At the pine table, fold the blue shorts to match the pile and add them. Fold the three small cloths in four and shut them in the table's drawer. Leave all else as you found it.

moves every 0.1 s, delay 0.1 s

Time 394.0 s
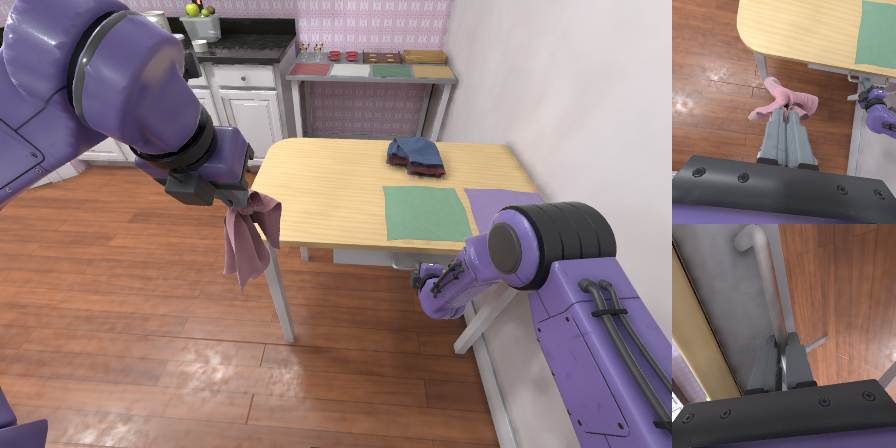C545 R562672373505558581497582442012e558561300 L467565325504588547600500492005e392557289 E505545

R498498475
R497498472
R497498474
R498498479
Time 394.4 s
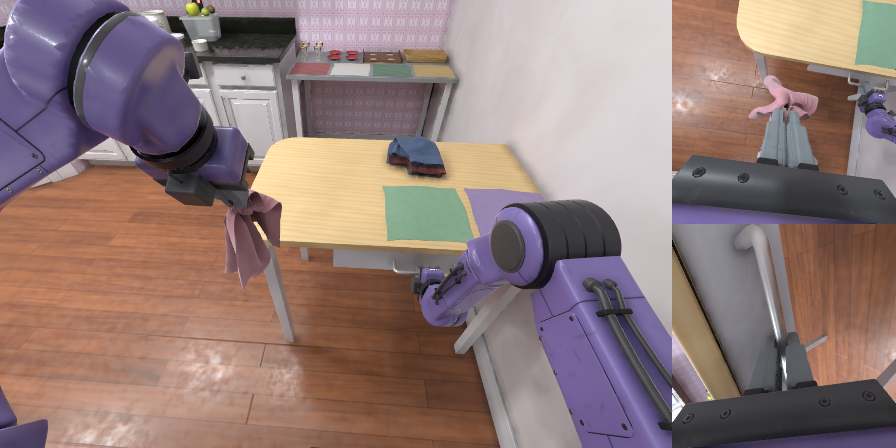C545 R562672368505557582497582443012e558559299 L467565325504588547600500492005e392557289 E505545

hold
hold
R499498491
hold
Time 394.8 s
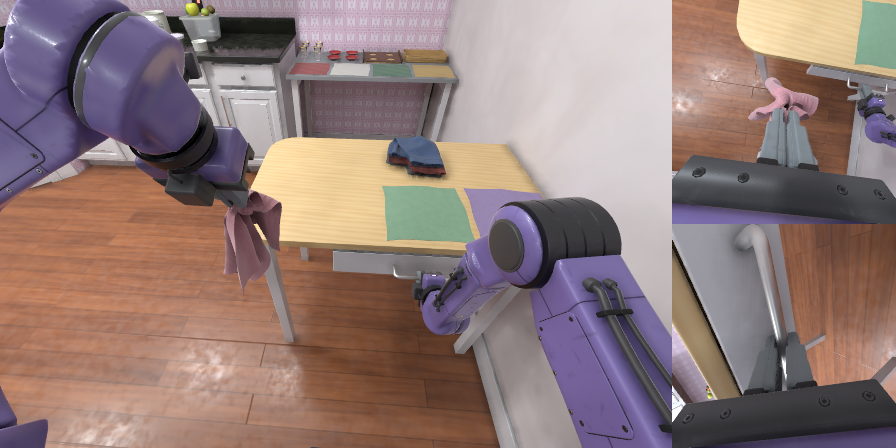C545 R562672365505557582497582443012e558559299 L467565325504588547600500492005e392557289 E505545

hold
hold
hold
hold
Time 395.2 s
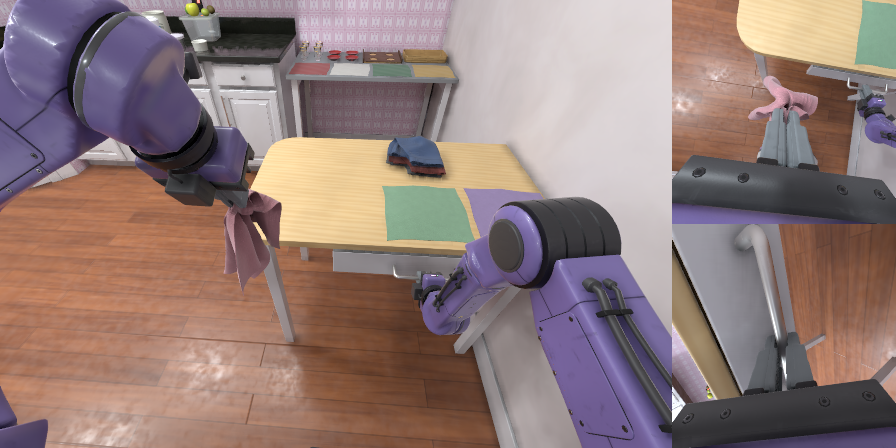C545 R562672365505557582497582443012e558559299 L467565325504588547600500492005e392557288 E505545

hold
hold
hold
hold
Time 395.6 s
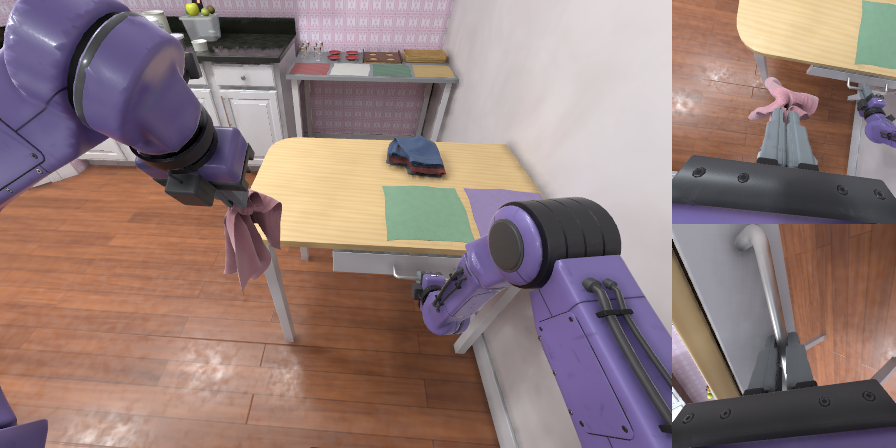C545 R562672365505557582497582443012e558559299 L467565325504588547600500492005e392557288 E505545

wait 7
R499498488
R498498482
R498498473
R497498467
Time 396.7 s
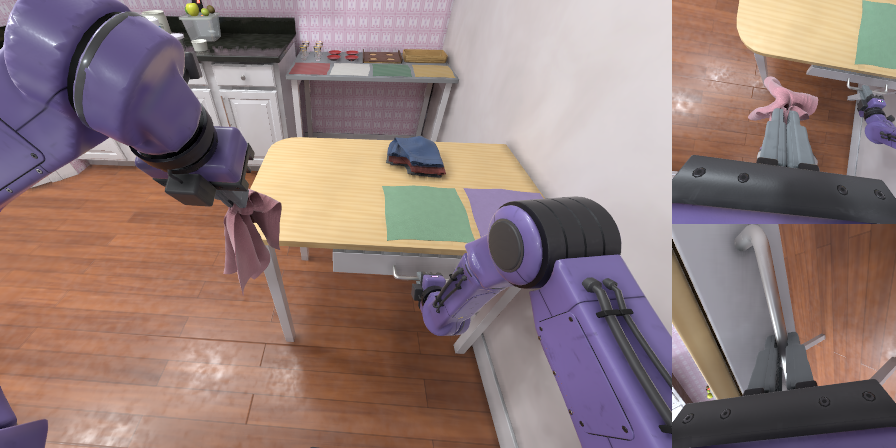C545 R562672364505557582497582443012e557558299 L467565325504588547600500492005e392557288 E505545

R497498463e497495498
R497499462e502493498
R497499462e510495499
R497499461e508496499
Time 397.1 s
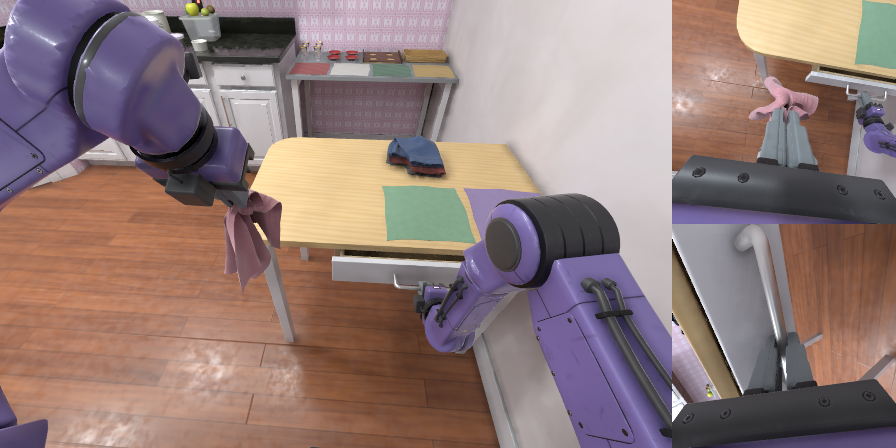C545 R561672355505557582497582443012e556557298 L467565325504588547600500492005e392557288 E505545

R496499461e503497499
R496500462e496498499
R497500466e496499500
R497500471
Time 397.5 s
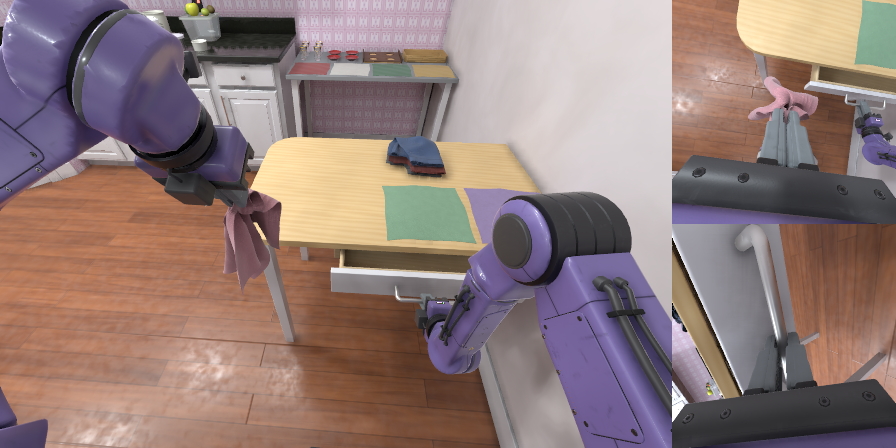C545 R561671345505557582497582443012e557556298 L467565325504588547600500492005e392557289 E505545

hold
R498500486
hold
hold
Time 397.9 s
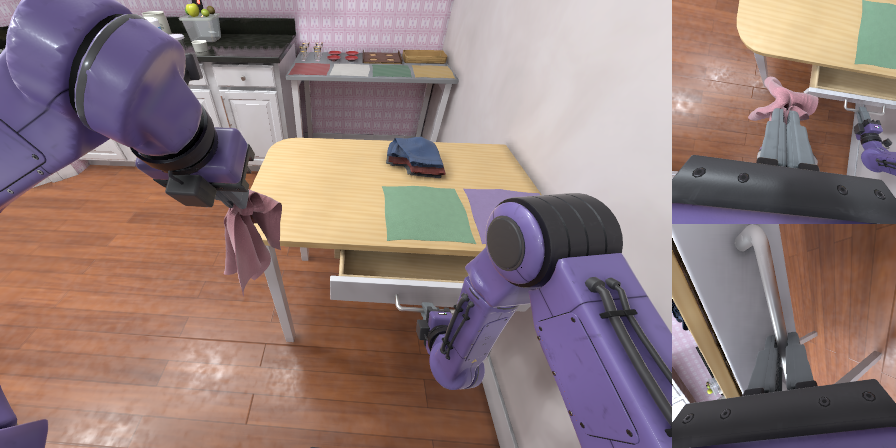C545 R560672340505557582497582443012e556557299 L467566325504588547600500492005e392557289 E505545

R498500486e503499500
R497500479e506500500
R497500469e509501501
R496500463e505503501
R496500458e498504501
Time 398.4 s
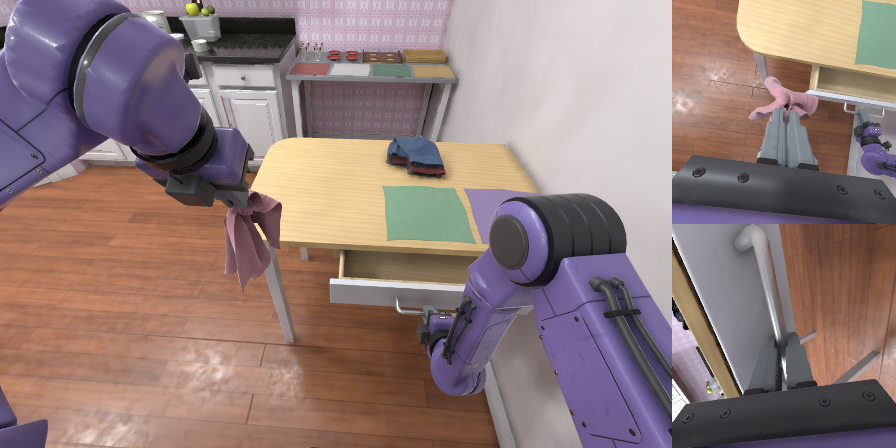C545 R560672337505557582497582444012e557557298 L467565325504588547600500492005e392557289 E505545

R495500457e494506501
R495500456e498507502
R495500456e503509503
R495500456e502511503
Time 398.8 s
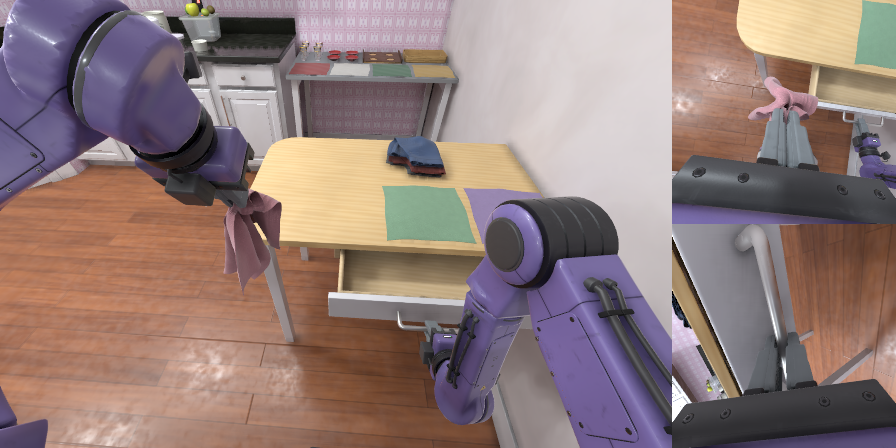C545 R560671326505556582497583444012e556558299 L467565325504588547600500492005e392557289 E505545

R495500457e496512503
R495500462e495513502
R496500468e498511502
R496500477e502506502
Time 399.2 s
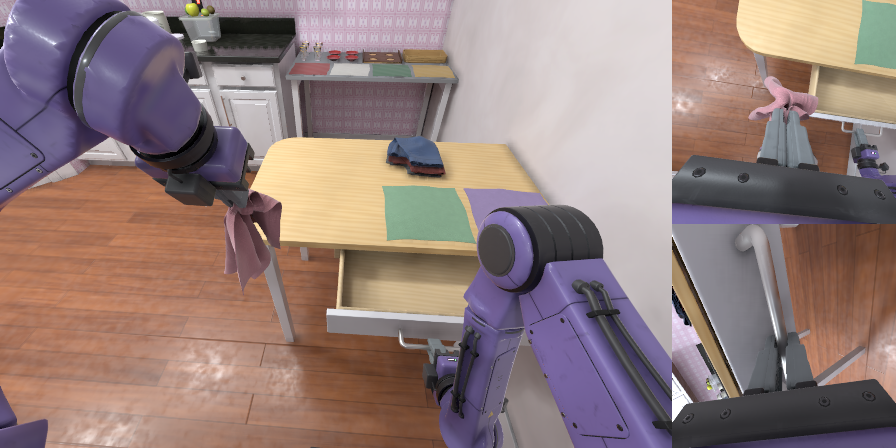C545 R559672315506556582497583444012e555562300 L467565325504588547600500492005e392557289 E505545

R497500484
hold
hold
hold
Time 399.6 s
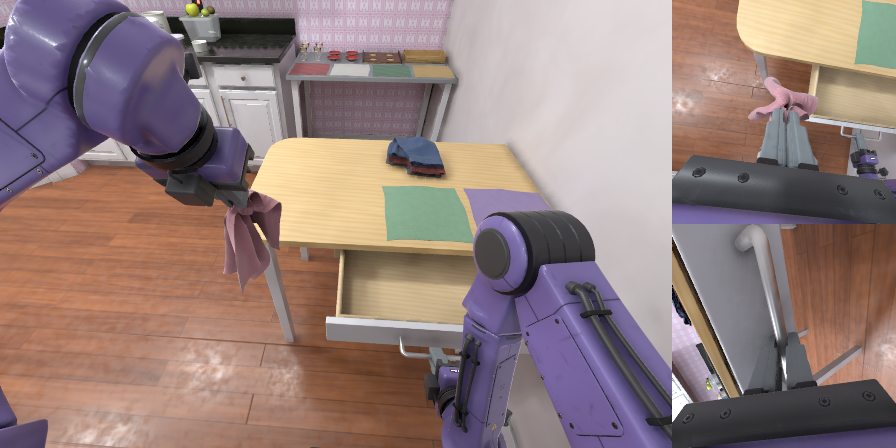C545 R559672312506556582497583444012e556564300 L467565325504588547600500492005e392557289 E505545

R499500496499500501512
R500500499499500501524
R501499502
hold
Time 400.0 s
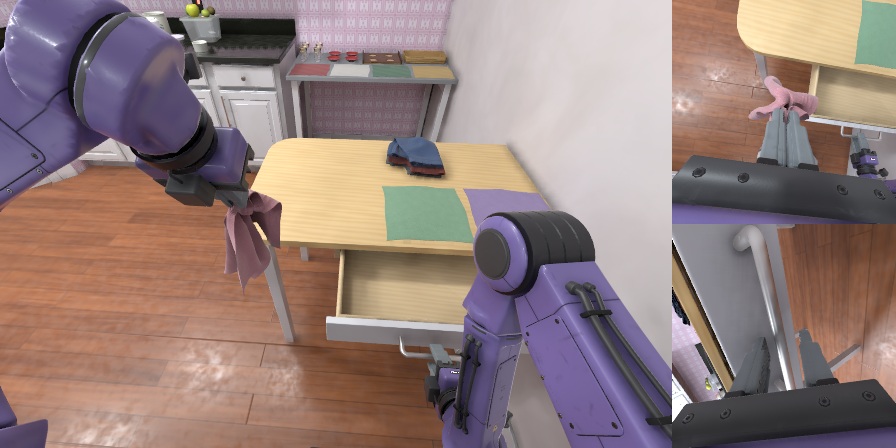C545 R559672311505557582497582443036e556564301 L467565326504588547600500492005e392557290 E505545

hold
hold
hold
hold
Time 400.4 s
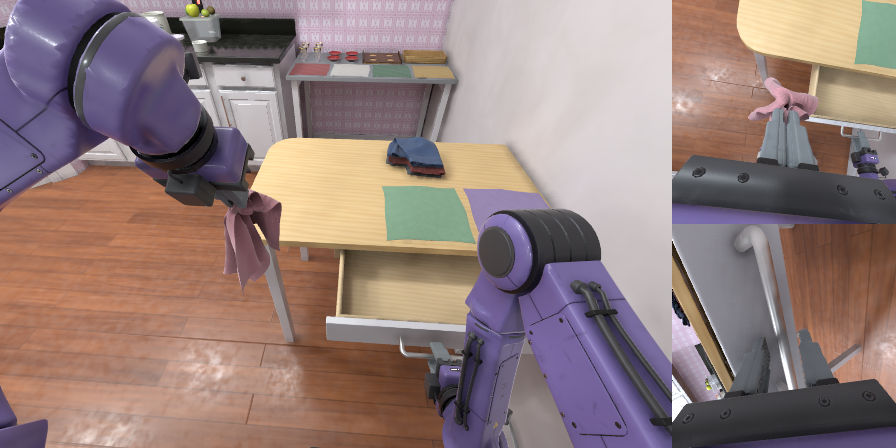C545 R559672312505557582496582443036e557563301 L467565325504588547600500492005e392557289 E505545

hold
hold
hold
L500497500
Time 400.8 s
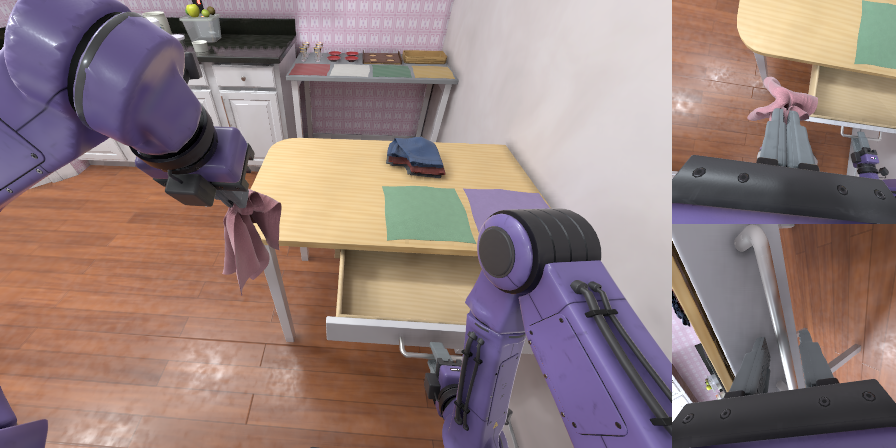C545 R559672312505557582496582443036e557563301 L467565325504588547600500492005e392557289 E505545

R500501500e501501502 L500493500e500493500
Re500501503 L500487500e500487500
R501501500e499502504 L500482500e500482500
Re498502503 L500479499e500478500
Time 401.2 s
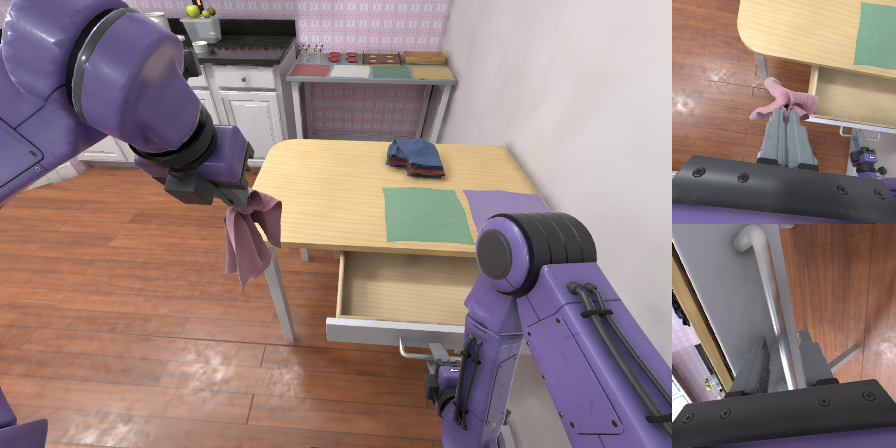C545 R559674312505557582496582443036e557566301 L467565326504588547600500492005e392558289 E505545

Re498501503 L500476499e500476500
R500500499e499500502 L500476500e500475500
Re499500502 L500477500e500477500
Re499499501 L500480500e500480500
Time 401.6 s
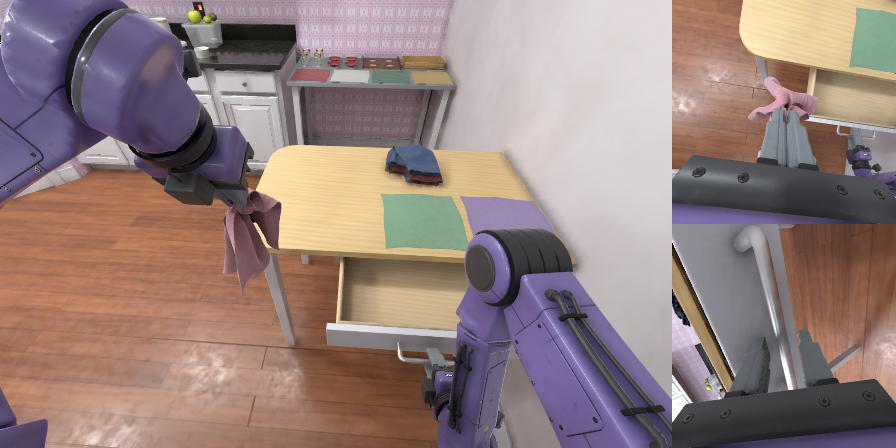C545 R559681312505557582496582443036e557574302 L467565325504588547600500492005e392558289 E505545

R500499500e500499500 L500484500e500484500
L500489500
hold
hold
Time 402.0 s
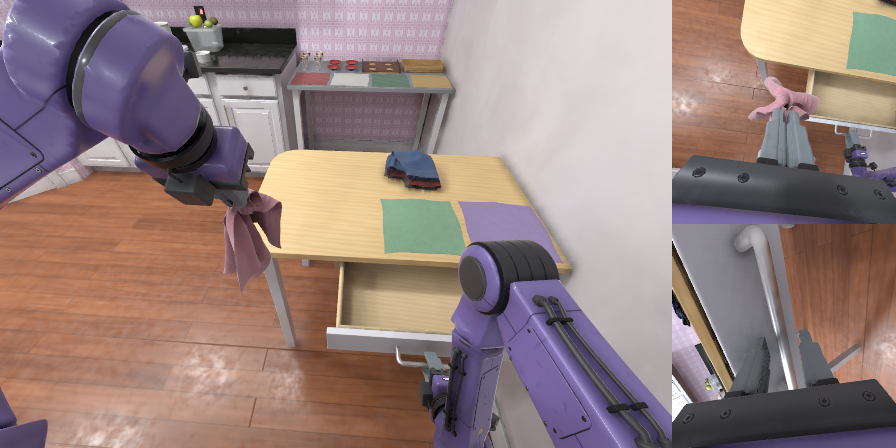C545 R559686312505557582496582443036e556579303 L467565325504588547600500492005e392557289 E505545

hold
hold
hold
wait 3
R500498494e507500501
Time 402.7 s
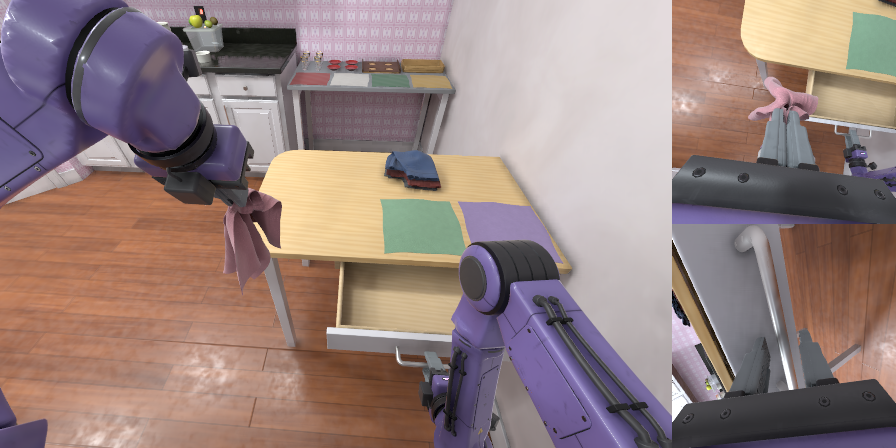C545 R559686312505557582496582443036e556578302 L467565326504588547600500492005e392557289 E505545

R499495488e510501501
R499491480e505500501
R498487477499500500500e500496500 Le501499500
R499483481495500500500
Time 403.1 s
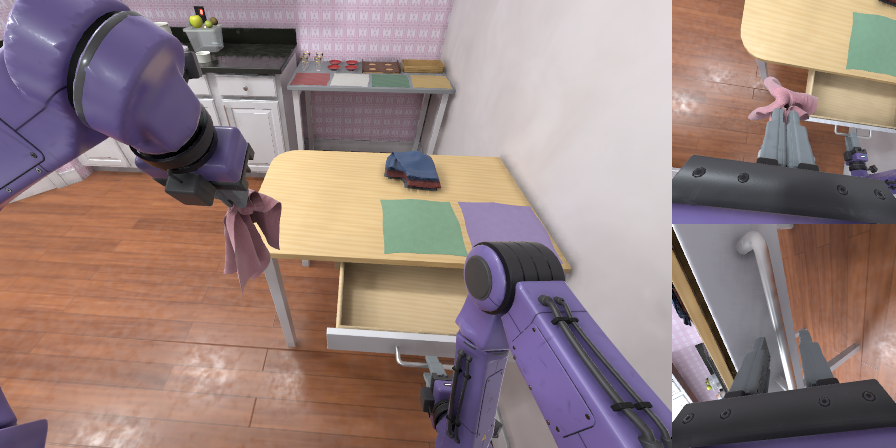C545 R559685308505557582496582443036e558579303 L467565325504588547600500492005e392557289 E505545

R499480488491501500500
R500477497485501501500e524446495
R500475502480501502500
R501471506477500502500
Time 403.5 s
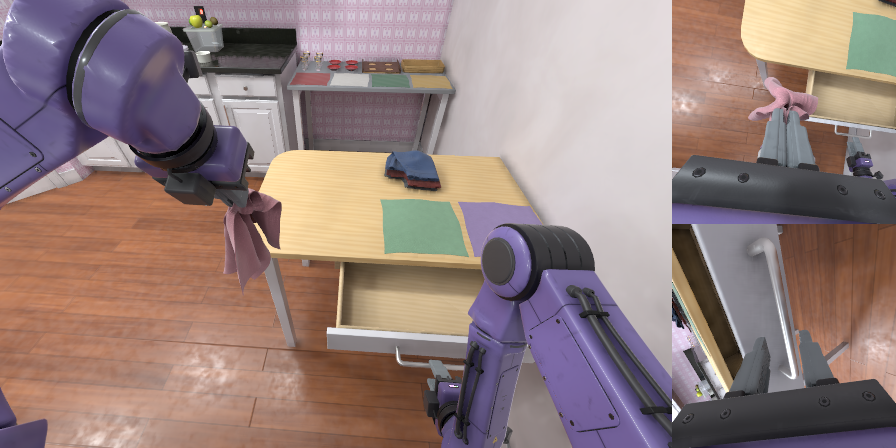C545 R559678305506566575496575435036e561571302 L467565326504588547600500492005e392557289 E505545

R500468508476500502500
R499465509475500503500
R498463509475500503507
R497462509475500504500
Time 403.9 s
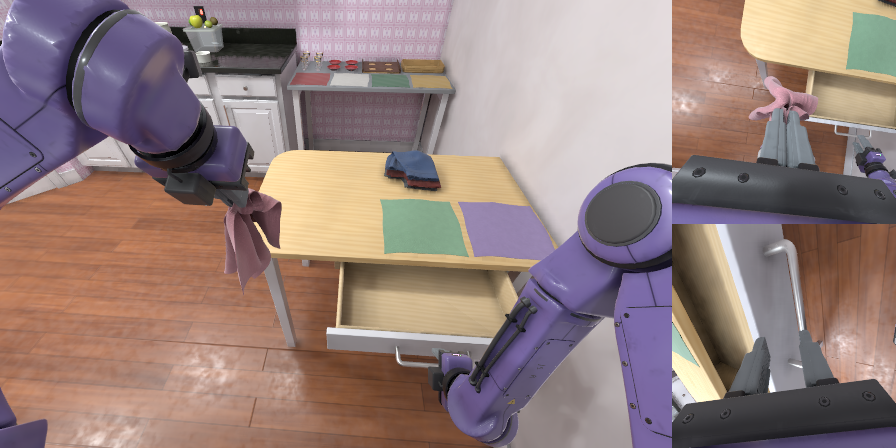C545 R559668307505583556495556417036e574546294 L467565326504588547600500492005e392557289 E505545

R497460510475500503508
R496459512475500504500
R496458513477500503500
R496468511483500503500
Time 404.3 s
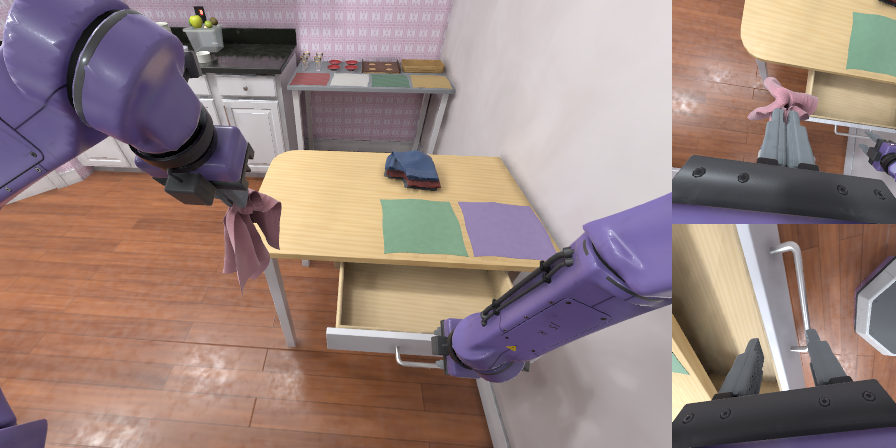C545 R559657310503595531494531405051e569524278 L467565326504588547600500492005e392557289 E505545

R497480507e460490482
Re491497495
Re507498500 L502500500
hold
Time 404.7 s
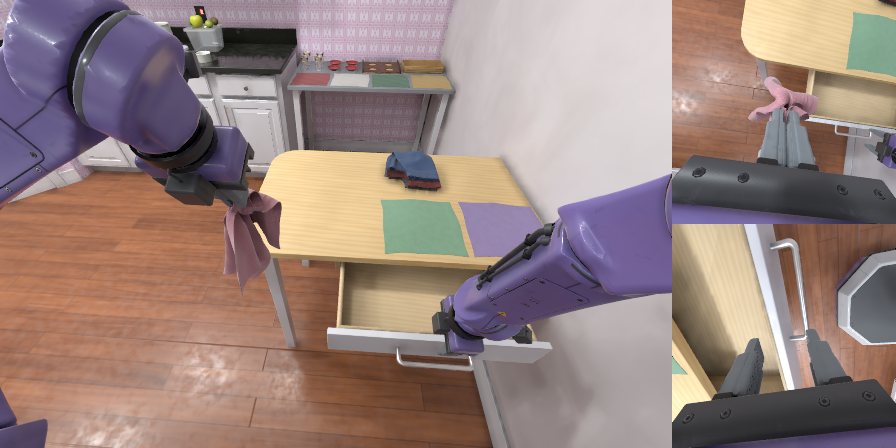C545 R558650312502598520494520402051e554519270 L467565326504588547600500492005e393557289 E505545

R501500500e510500501
R500500500e509500501
R500498501499500500506e511499500
R500487505493500500500e514495495
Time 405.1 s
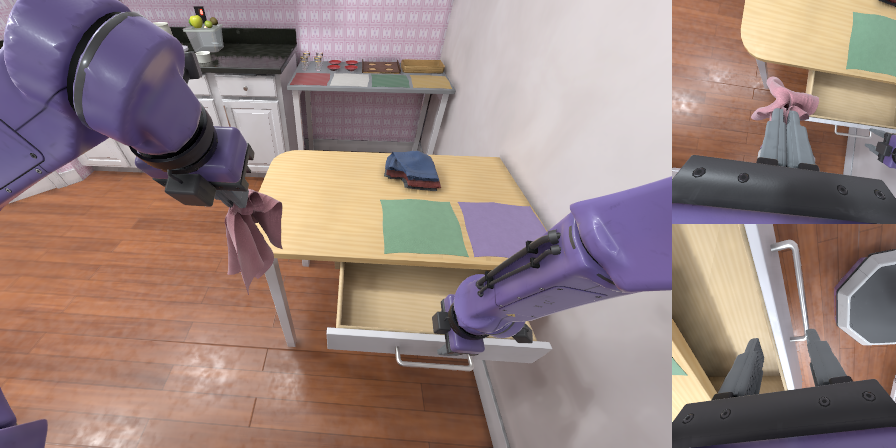C545 R558650312501598520494520402053e556518270 L467565325504588547600500492005e392557289 E505545

R500473509486500501503
R500466512483500501500
R500467510484501501500
R500478507
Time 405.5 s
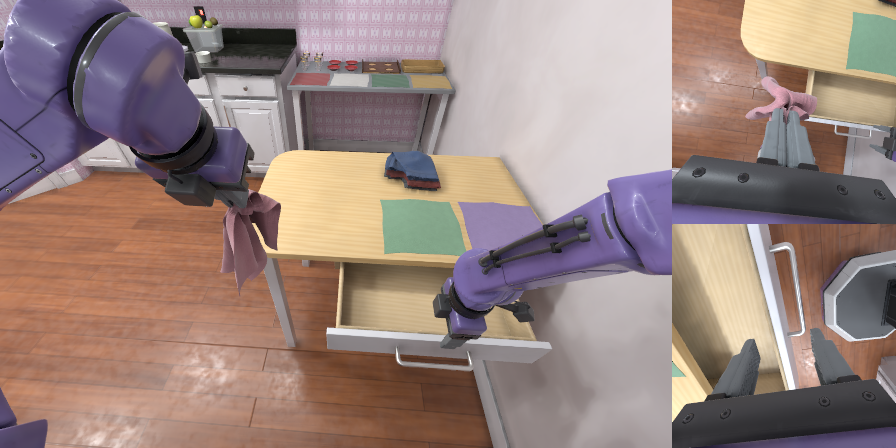C545 R558643315501600507494507400060e561516268 L467565325504588547600500492005e392557289 E505545

R500488503494500500500
R500496501
hold
hold
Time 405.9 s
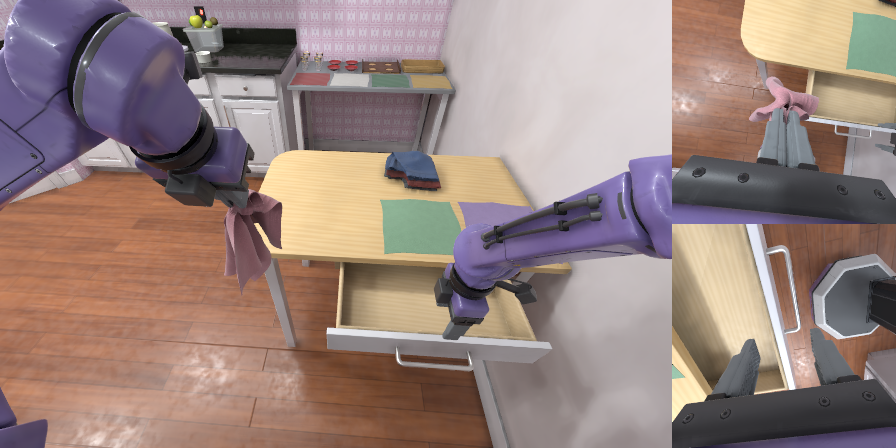C545 R558639316501600500493500400060e563516267 L467565325504588547600500492005e392557289 E505545

hold
hold
hold
hold
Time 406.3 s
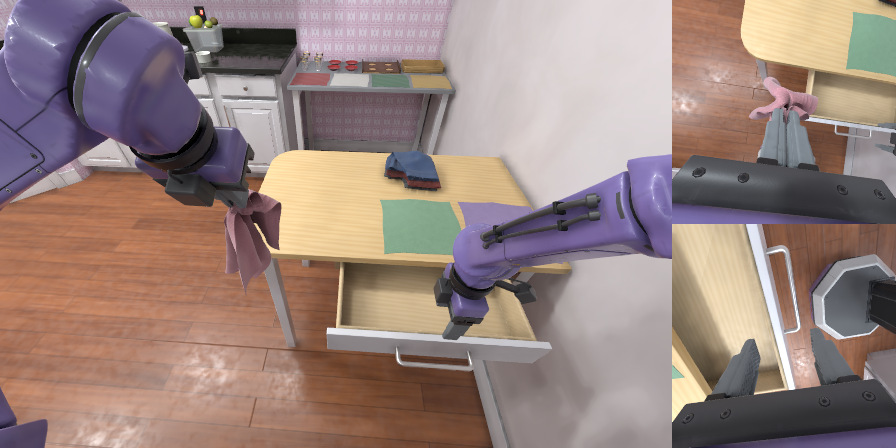C545 R558639316501600499493499400060e563516267 L467565325504588547600500492005e392557289 E505545

hold
hold
hold
hold
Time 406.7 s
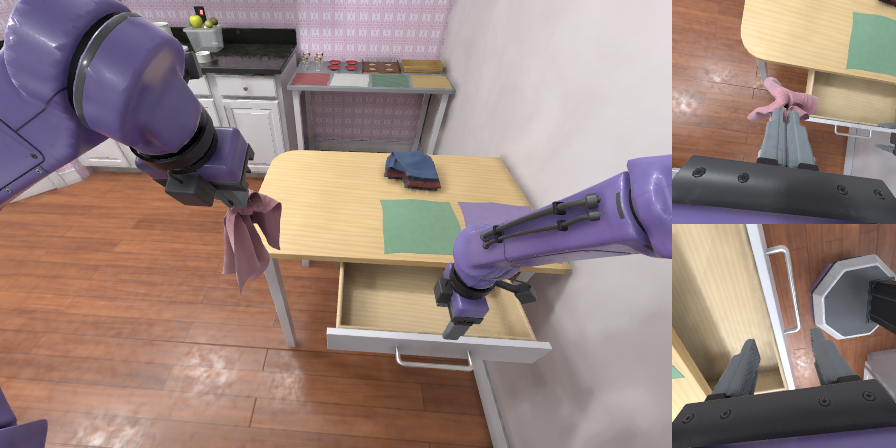C545 R558639316501600499493500400060e563516267 L467565325504588547600500492005e392557289 E505545

hold
hold
hold
hold
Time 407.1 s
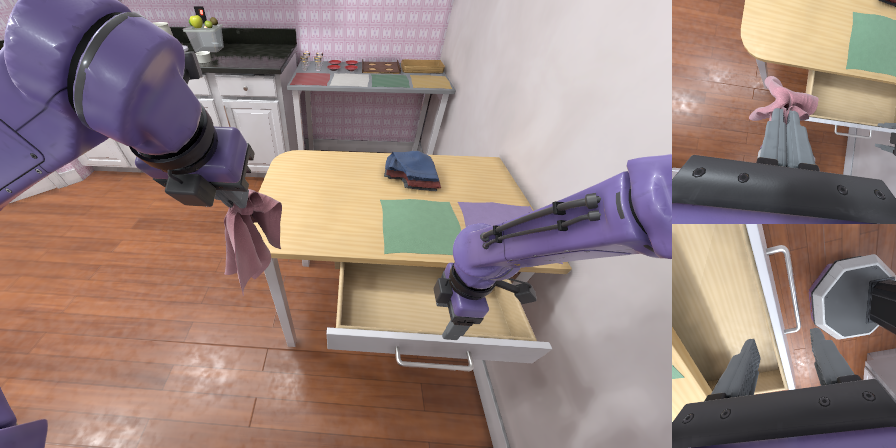C545 R558639316501600499493500400060e563516267 L467565325504588547600500492005e392557289 E505545

hold
hold
hold
B502500500
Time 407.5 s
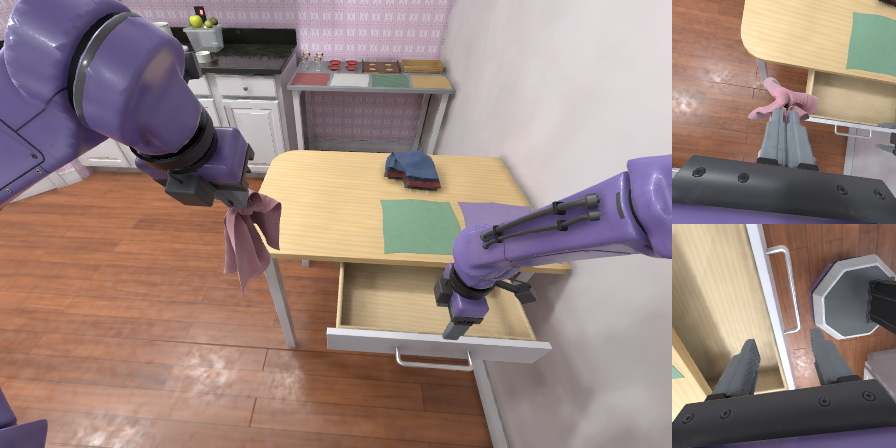C545 R558639316501600499493500400060e563516267 L467565325504588547600500492005e392557289 E505545

B510500500
B521500501
B534500501
B545500501
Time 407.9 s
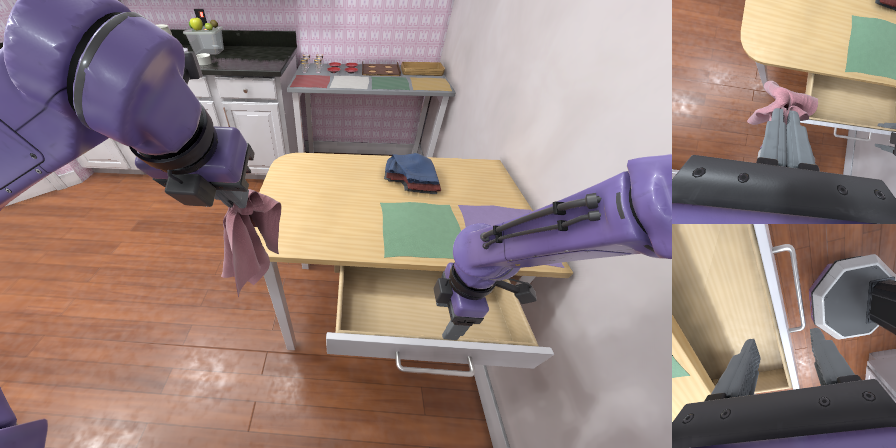C545 R558638317501600500493500400060e563516267 L467565326504588548600500492005e392557289 E505545

B555500501
B562500502
B567500502
B570500502
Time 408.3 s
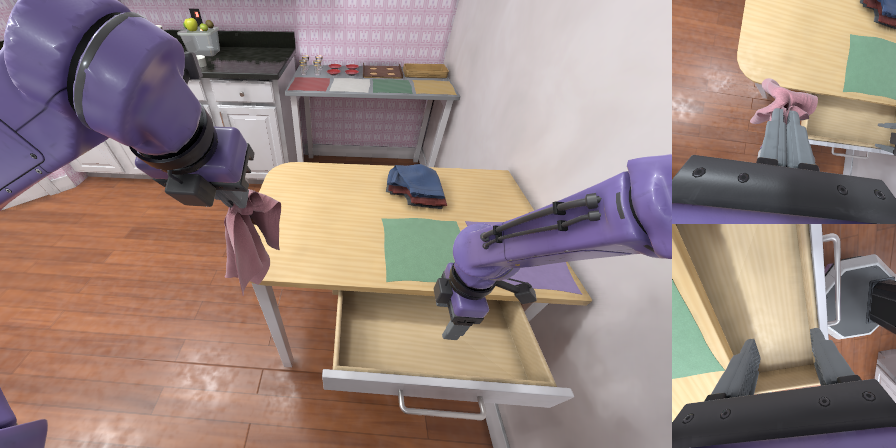C545 R558639316501600500493500400060e563516264 L467565326504588547600500492005e392557286 E505545

B571500502
B569500502
B564500502
B557500502
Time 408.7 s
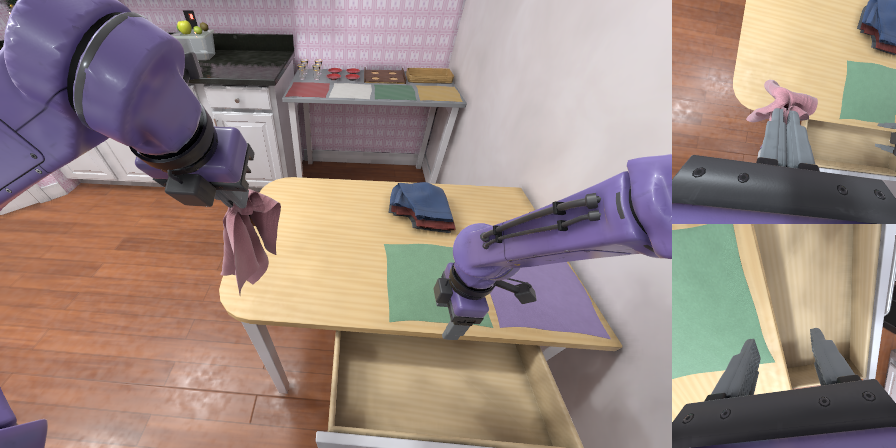C545 R558639316501600499493499400060e563516263 L467565325504588547600500492005e392557285 E505545

B549500502
B538500501
B527500501
B514500500
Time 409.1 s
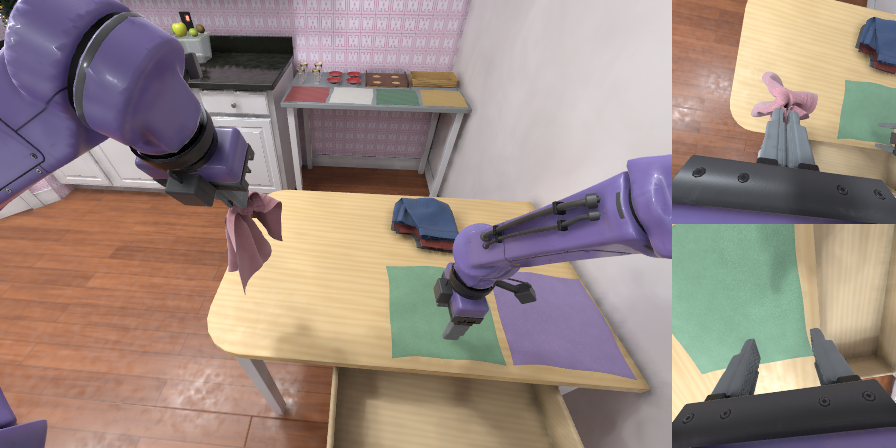C545 R558639316501600499493499400060e563516265 L467566325504588547600500492005e392557287 E505545

hold
hold
hold
hold
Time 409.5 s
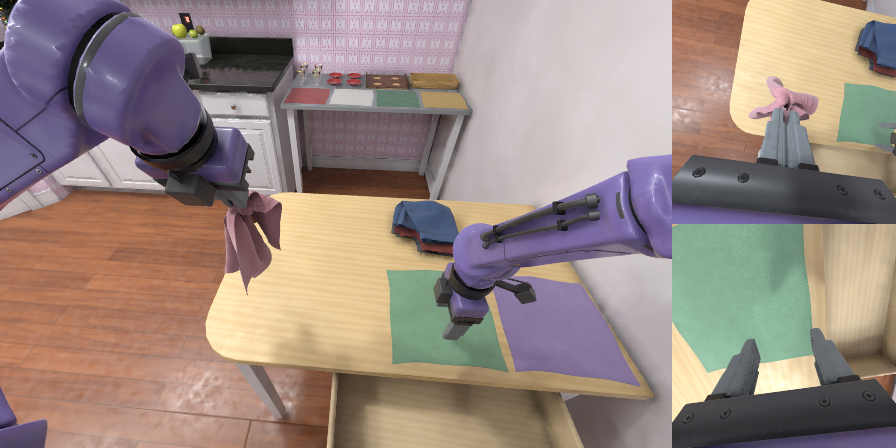C545 R558639316501600500493500400060e563516268 L467565326504588547600500492005e392557290 E505545

hold
hold
hold
hold
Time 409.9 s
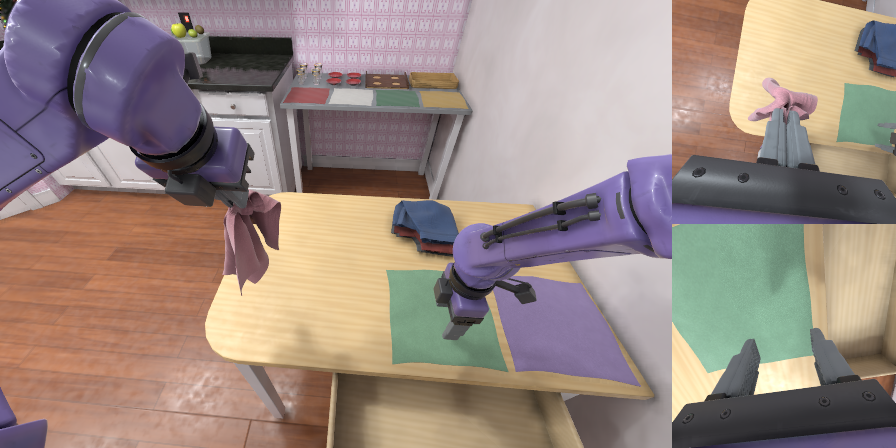C545 R558639316501600499493499400060e563516267 L467565325504588547600500492005e392557289 E505545

hold
E497505
E486522
E473544
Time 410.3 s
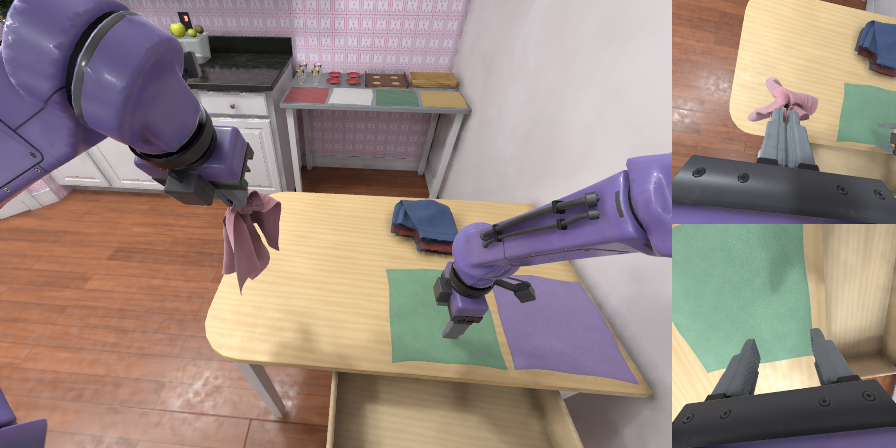C546 R558639317501600499494500400060e563516268 L466565325503588547600500492005e392557289 E505545

E466555
E471546
hold
hold
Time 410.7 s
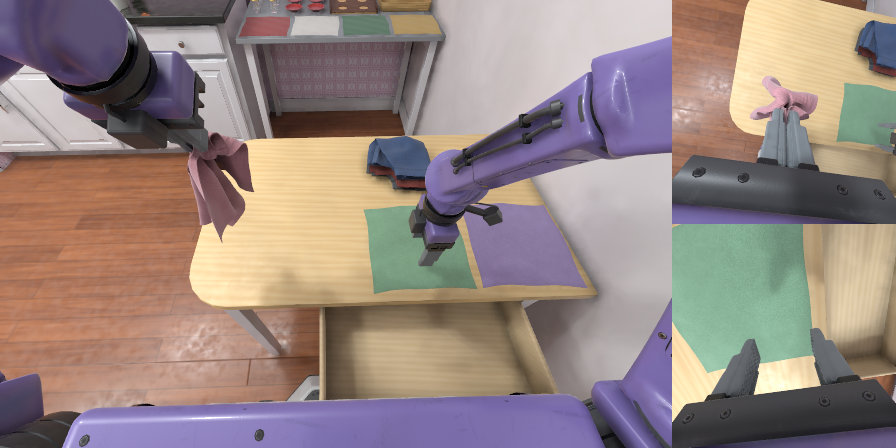C557 R547635325501600500506500400060e558512277 L455561323498588547600500504005e386553277 E498557

hold
hold
hold
hold
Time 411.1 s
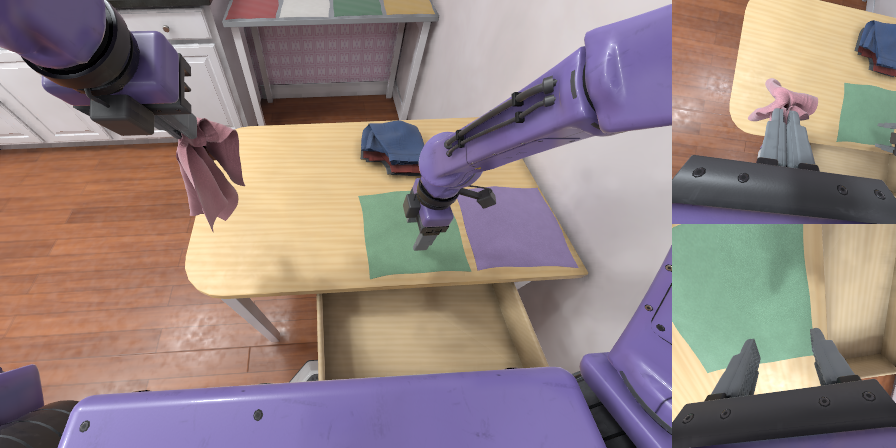C558 R545634326501600500507500400060e557512278 L454561322497588547600500506005e385553276 E497558

hold
hold
hold
hold
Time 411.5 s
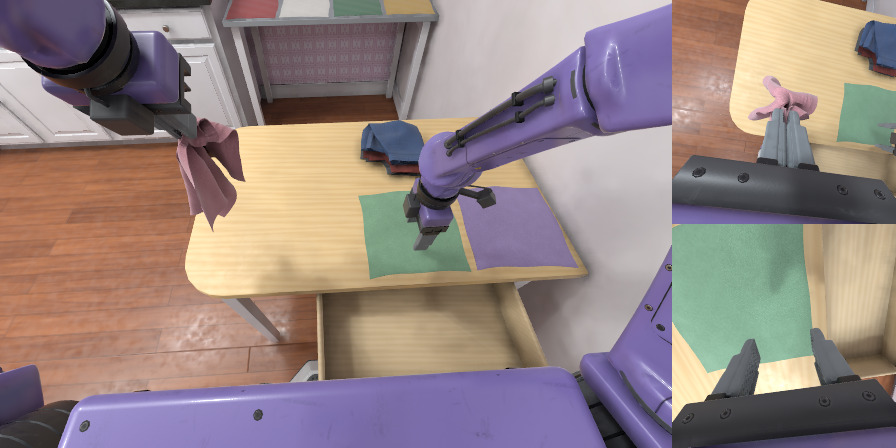C558 R545634326501600500507500400060e557512278 L454561322497588547600500506005e385553276 E497558

hold
hold
hold
hold
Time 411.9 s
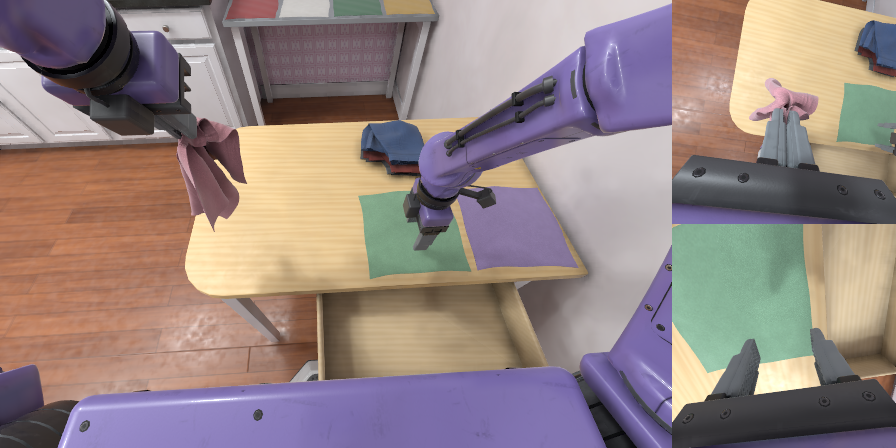C558 R545634326501600500507500400060e557512278 L454561322497588547600500506005e385553276 E497558

hold
hold
hold
hold
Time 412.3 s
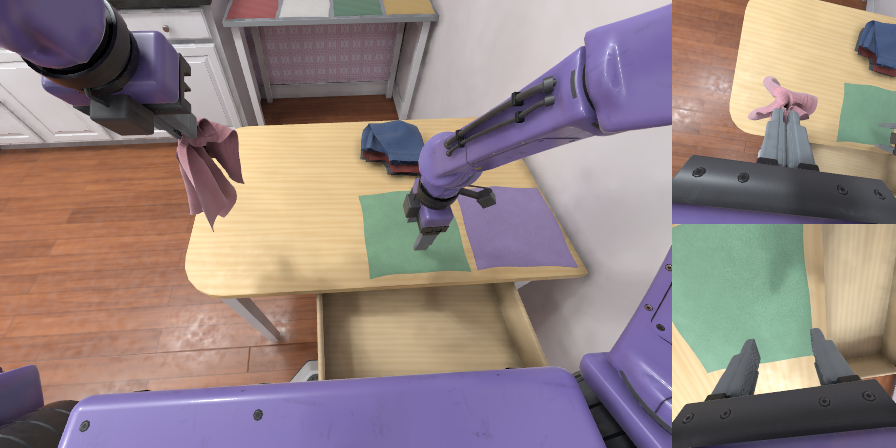C558 R545634326501600500507500400060e557512278 L454561322497588547600500506005e385553276 E497558

hold
hold
hold
hold
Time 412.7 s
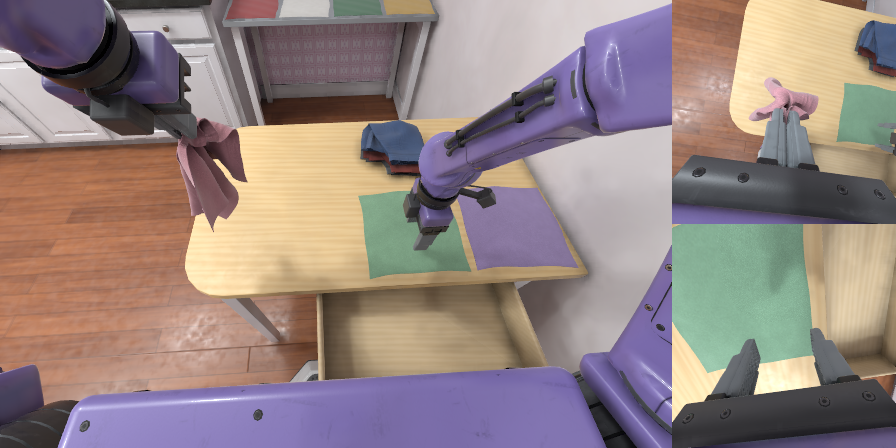C558 R545634326501600500507500400060e557512278 L454561322497588547600500506005e385553276 E497558

hold
hold
hold
hold
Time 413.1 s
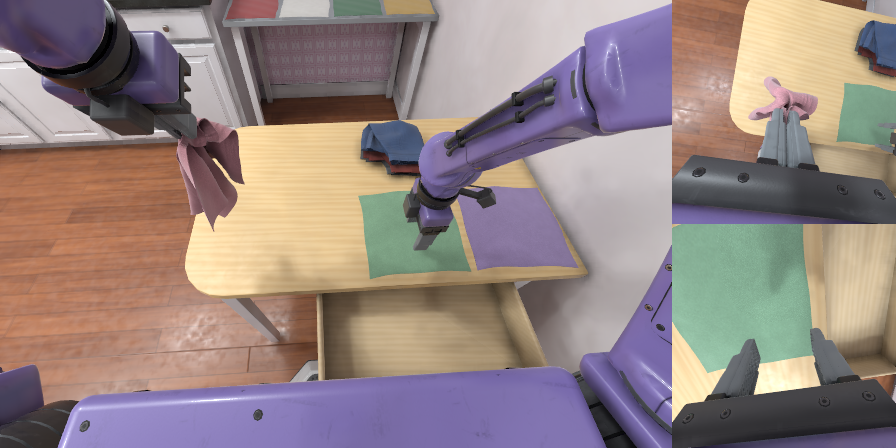C558 R545634326501600500507500400060e557512278 L454561322497588547600500506005e385553276 E497558

hold
hold
hold
hold
hold
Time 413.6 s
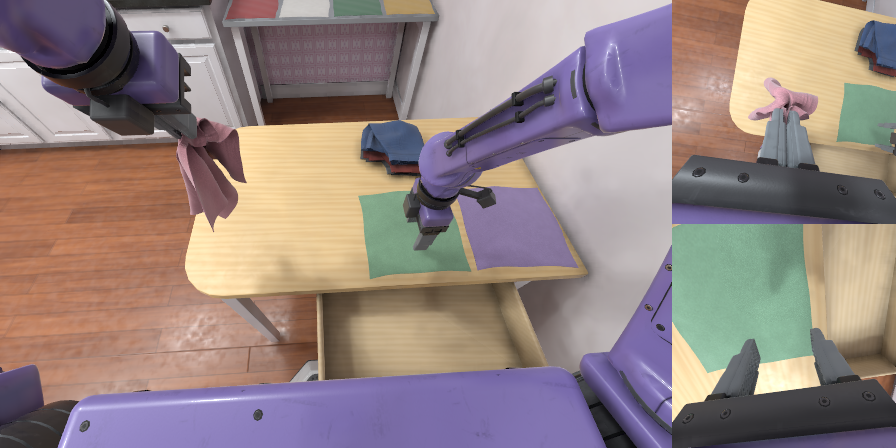C558 R545634326501600500507500400060e557512278 L454561322497588547600500506005e385553276 E497558

hold
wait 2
R495495501500500504500
R489489503500500508497
R480480505499500515500
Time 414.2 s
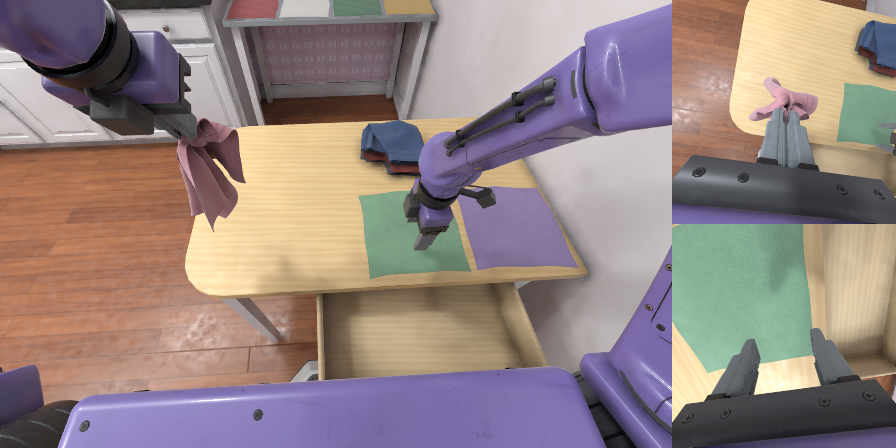C558 R545634326500600500507500400060e558512278 L454561322497588547600500506005e385553276 E497558

R473473506499501520500
R468469508499501523500
R465468507499500524497
R464469507498500525500
